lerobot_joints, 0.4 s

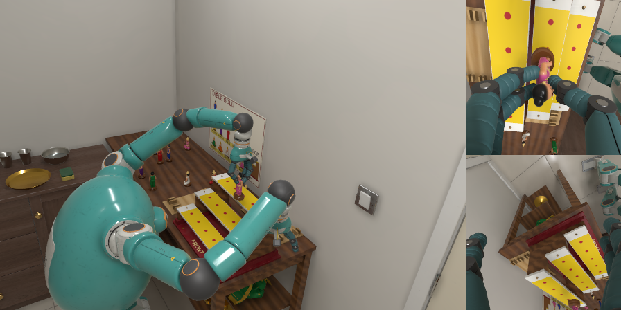R joints 105 96 -61 94 117 -103 -129, 440 -372 1163, 8 20 -98, -94 35 -1, 126, tips 0 -75 145, 12 75 146, -12 74 146. L joints 138 35 -84 67 -58 101 -102, 477 -18 1194, 1 0 -100, -97 -25 -1, 6, tips 0 12 145, 12 -11 146, -12 -11 146. Torso joints 453. Base. Camera -15 -1116 1907, 34 82 -45, 93 -36 5
{"right_j1.pos": 105.5, "right_j2.pos": 96.1, "right_j3.pos": -60.6, "right_j4.pos": 94.4, "right_j5.pos": 117.5, "right_j6.pos": -102.9, "right_j7.pos": -128.8, "right_grip.pos": 100, "right_thumb_x.pos": 0.0, "right_thumb_y.pos": -75.2, "right_thumb_z.pos": 145.3, "right_index_x.pos": 11.5, "right_index_y.pos": 74.6, "right_index_z.pos": 146.4, "right_middle_x.pos": -11.5, "right_middle_y.pos": 74.3, "right_middle_z.pos": 146.5, "left_j1.pos": 137.7, "left_j2.pos": 35.0, "left_j3.pos": -84.4, "left_j4.pos": 66.8, "left_j5.pos": -57.6, "left_j6.pos": 100.6, "left_j7.pos": -102.2, "left_grip.pos": 5, "left_thumb_x.pos": 0.0, "left_thumb_y.pos": 12.2, "left_thumb_z.pos": 145.4, "left_index_x.pos": 11.5, "left_index_y.pos": -11.0, "left_index_z.pos": 146.4, "left_middle_x.pos": -11.5, "left_middle_y.pos": -10.7, "left_middle_z.pos": 146.3, "t1.pos": 453.2, "forward.pos": 0.0, "left.pos": 0.0, "turn_left.pos": 0.0}

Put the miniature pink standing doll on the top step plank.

{"right_j1.pos": 105.8, "right_j2.pos": 96.2, "right_j3.pos": -60.4, "right_j4.pos": 95.1, "right_j5.pos": 117.7, "right_j6.pos": -103.0, "right_j7.pos": -128.1, "right_grip.pos": 100, "right_thumb_x.pos": 0.0, "right_thumb_y.pos": -75.9, "right_thumb_z.pos": 144.8, "right_index_x.pos": 11.5, "right_index_y.pos": 74.5, "right_index_z.pos": 146.5, "right_middle_x.pos": -11.5, "right_middle_y.pos": 74.2, "right_middle_z.pos": 146.5, "left_j1.pos": 137.8, "left_j2.pos": 35.9, "left_j3.pos": -84.3, "left_j4.pos": 68.1, "left_j5.pos": -57.5, "left_j6.pos": 100.4, "left_j7.pos": -101.7, "left_grip.pos": 0, "left_thumb_x.pos": 0.0, "left_thumb_y.pos": 2.0, "left_thumb_z.pos": 141.2, "left_index_x.pos": 11.5, "left_index_y.pos": -4.0, "left_index_z.pos": 144.4, "left_middle_x.pos": -11.5, "left_middle_y.pos": -1.1, "left_middle_z.pos": 142.4, "t1.pos": 453.3, "forward.pos": 40.3, "left.pos": -29.4, "turn_left.pos": -3.0}
